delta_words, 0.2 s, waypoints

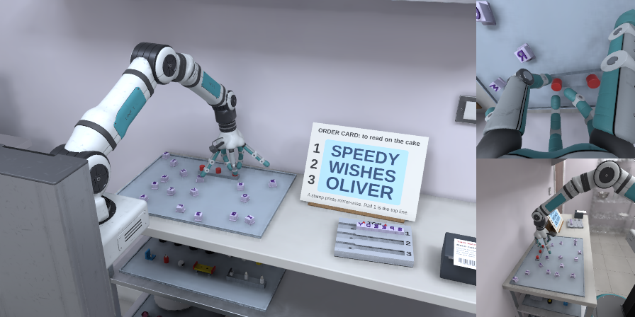R -27 816 1548, 13 99 -4, -5 5 100, 31, tips 0 -24 146, 111 -36 131, 14 19 147, -14 19 147, -113 -36 129. Base. Camera 860, -1 45 89, 100 2 0

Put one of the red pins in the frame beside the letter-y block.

R down 6 away 1 tipaway 0 close 10t500506497i499500500m496495497r504495497l502501502 B500500500
